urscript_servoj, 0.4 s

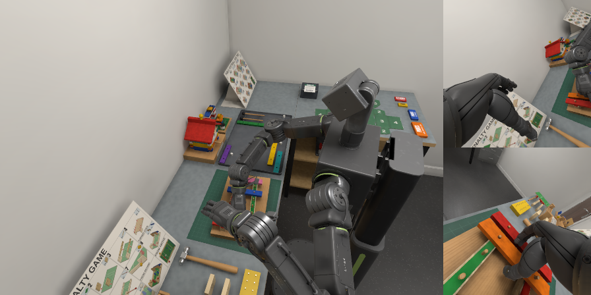R joints 70 3 -93 85 93 -53 -39, 376 169 859, 0 0 -100, -40 92 0, 46, tips 11 6 103, 16 65 105, 5 66 104, -8 34 56, -18 33 50. L joints 128 116 -84 127 110 -75 -6, 331 401 1181, 32 -13 -94, -86 37 -34, 81, tips 13 10 103, 18 -89 104, 3 -90 105, -11 -90 102, -24 -88 86. Torso joints 720. Base. Camera 90 777 1845, 38 -65 -66, -89 -46 -7
servoj([1.2272, 0.0602, -1.6217, 1.4792, 1.6216, -0.9287, -0.6829]) # right
rq_move(109) # right
set_thumb([0.011, 0.006, 0.103]) # right
set_index([0.016, 0.065, 0.105]) # right
set_middle([0.005, 0.066, 0.104]) # right
set_ring([-0.008, 0.034, 0.056]) # right
set_little([-0.018, 0.033, 0.050]) # right
servoj([2.2331, 2.0272, -1.4613, 2.2211, 1.9157, -1.3122, -0.1054]) # left
rq_move(0) # left
set_thumb([0.013, 0.010, 0.103]) # left
set_index([0.018, -0.089, 0.104]) # left
set_middle([0.003, -0.090, 0.105]) # left
set_ring([-0.011, -0.090, 0.102]) # left
set_little([-0.024, -0.088, 0.086]) # left
set_torso([0.720])
set_base([0.000, 0.000, 0.0000])

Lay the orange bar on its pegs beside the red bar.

servoj([1.2257, 0.0559, -1.6219, 1.4733, 1.6228, -0.9288, -0.6855]) # right
rq_move(130) # right
set_thumb([0.012, 0.012, 0.105]) # right
set_index([0.017, 0.065, 0.108]) # right
set_middle([0.004, 0.061, 0.108]) # right
set_ring([-0.008, 0.034, 0.055]) # right
servoj([2.2324, 2.0254, -1.4628, 2.2186, 1.9150, -1.3112, -0.1062]) # left
set_base([0.000, 0.000, 0.0004])
